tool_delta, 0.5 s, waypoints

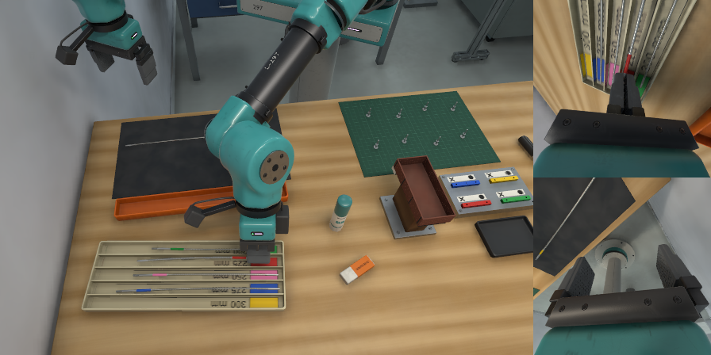R -282 474 586, 0 100 0, -93 0 37, 94. L -12 573 229, 0 91 -41, 2 41 91, 3. Camera 605, 0 83 56, 100 0 0

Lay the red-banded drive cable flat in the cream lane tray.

L500501501500500500515
